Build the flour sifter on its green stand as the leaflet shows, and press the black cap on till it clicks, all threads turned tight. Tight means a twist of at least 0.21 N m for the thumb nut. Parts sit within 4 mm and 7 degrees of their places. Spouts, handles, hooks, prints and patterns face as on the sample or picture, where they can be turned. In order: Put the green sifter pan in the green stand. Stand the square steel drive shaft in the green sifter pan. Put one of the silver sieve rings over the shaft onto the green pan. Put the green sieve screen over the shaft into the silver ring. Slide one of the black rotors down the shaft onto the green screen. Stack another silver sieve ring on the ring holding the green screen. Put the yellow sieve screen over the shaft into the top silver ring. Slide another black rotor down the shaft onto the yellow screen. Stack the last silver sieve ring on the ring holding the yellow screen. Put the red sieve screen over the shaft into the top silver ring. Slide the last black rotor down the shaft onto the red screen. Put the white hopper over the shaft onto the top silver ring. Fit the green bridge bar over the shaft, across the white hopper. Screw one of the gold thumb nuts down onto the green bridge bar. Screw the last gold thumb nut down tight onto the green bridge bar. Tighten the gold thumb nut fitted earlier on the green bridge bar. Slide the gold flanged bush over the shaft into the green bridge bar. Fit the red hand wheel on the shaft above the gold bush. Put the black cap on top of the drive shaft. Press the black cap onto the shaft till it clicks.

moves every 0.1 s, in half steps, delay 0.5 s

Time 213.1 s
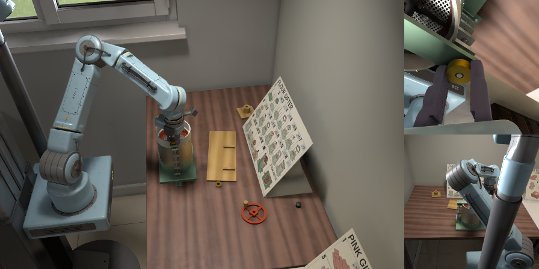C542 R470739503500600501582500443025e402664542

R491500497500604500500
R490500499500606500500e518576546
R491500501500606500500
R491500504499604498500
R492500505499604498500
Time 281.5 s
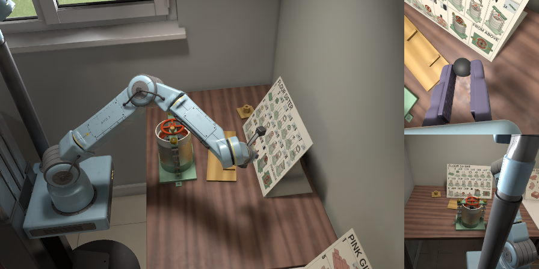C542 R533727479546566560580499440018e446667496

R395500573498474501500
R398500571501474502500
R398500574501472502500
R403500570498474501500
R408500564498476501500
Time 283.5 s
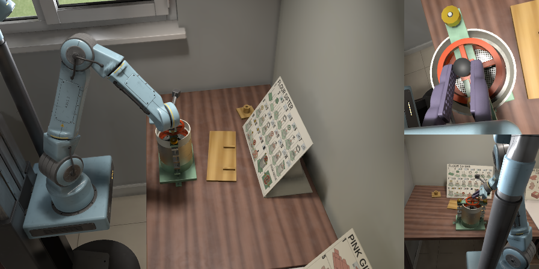C542 R467730526506566575600499493018e406642504

hold
R500502500
hold
hold
R500502500500500500510
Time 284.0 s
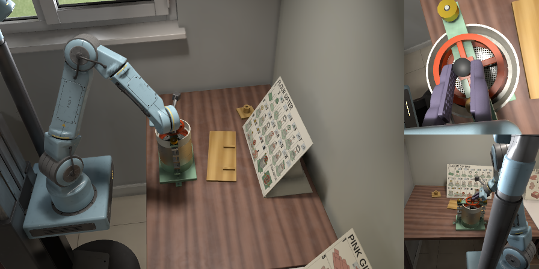C542 R467733526505567574600500493018e408643505

R500502500500500500508
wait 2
R502492499
R503482501
R500478500497498499472
R500480500493498500500
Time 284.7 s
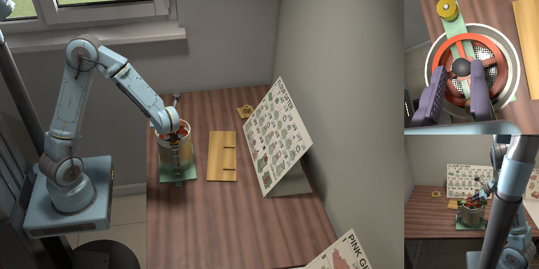C542 R467733526505567574600500493028e408643505

R498488501479500501500
R497498502462500503500
R492504503446500504500
R494504502436500504500e454508554
R494502502433500503500
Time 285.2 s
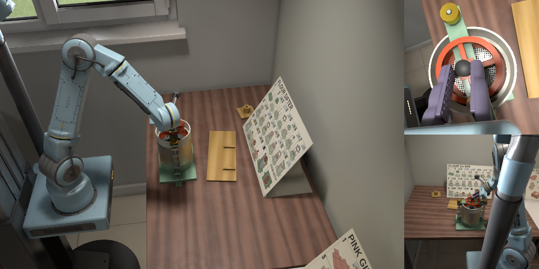C542 R467729526505568573600500494008e405642503

R494502502436500504500
R494500499447502503500
R497500499463502502500
R497500499479500501500
R499502498491500501500
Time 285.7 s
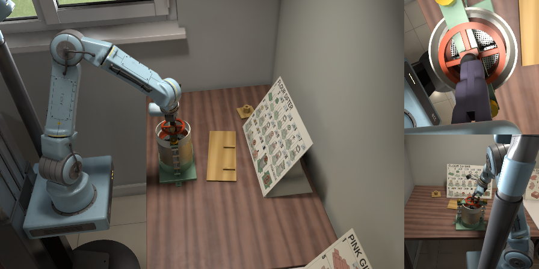C542 R466729526501595530600501494000e393642514

hold
hold
hold
R500504500
R500510500
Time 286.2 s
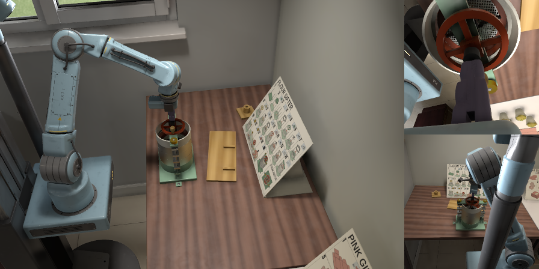C542 R465729526499600501600501493000e390648526

R500514500
R500514500
R498518501
R498524501
R498530501
R499532503
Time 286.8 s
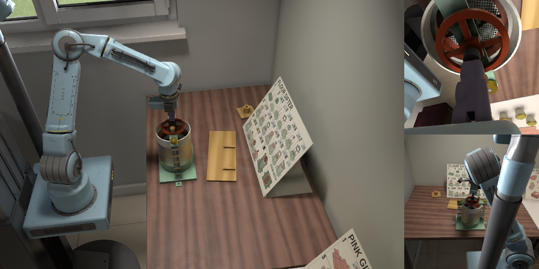C542 R465731526499600500600501493000e390648527

hold
hold
R497538502
R497544502
hold
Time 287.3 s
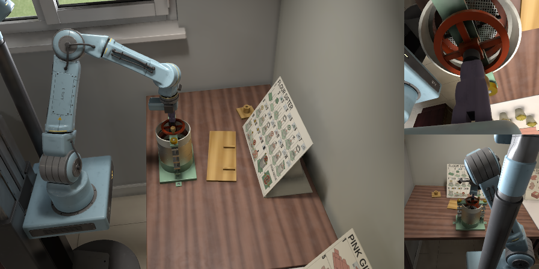C542 R465731526500600501600500493000e391648527

hold
R498534504
R498520504
R498494501
R500464500503500501540
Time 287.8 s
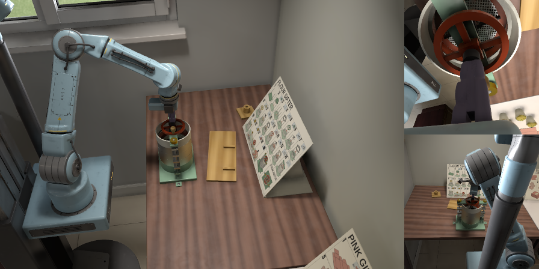C542 R465731526501600501600499493000e391648527

R506440494512500500540
R510436486523500499540
R517446479539500498540e509466425
R523454473550500496538
R523464473547500496500
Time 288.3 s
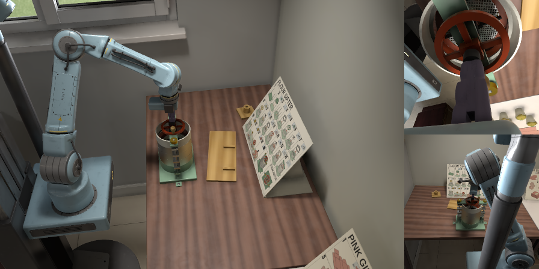C542 R465730526499600501600501493000e390647524

R519470478541500497500
R513480487529500498500
R509488492518500498500
R504496495509500499500
hold
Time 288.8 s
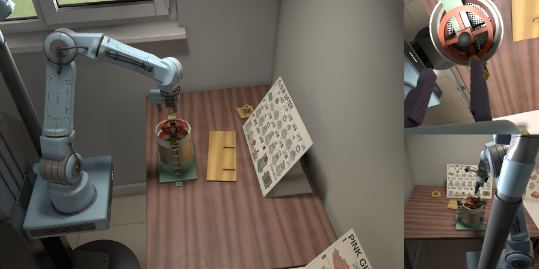C542 R470714521502595532600500493057e392639505

R500500500
hold
hold
hold
hold
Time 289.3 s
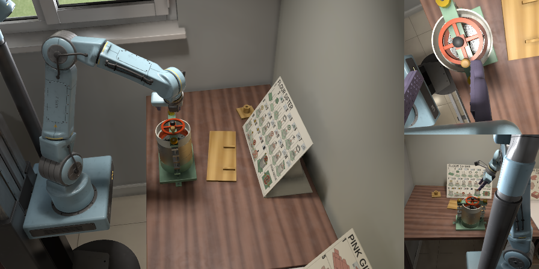C542 R472710518504586551600500493060e394638500

hold
hold
hold
hold
hold
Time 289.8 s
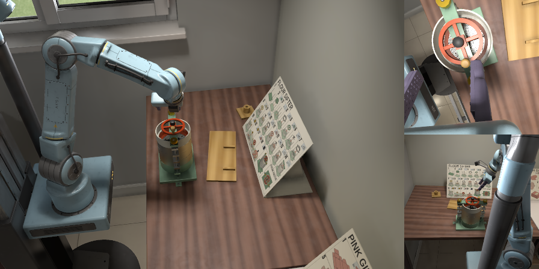C542 R472710518504586551600500493060e394638500

hold
hold
hold
hold
hold
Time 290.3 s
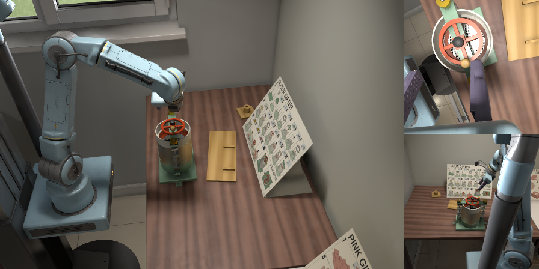C542 R472710518504586551600500493060e394638500

done
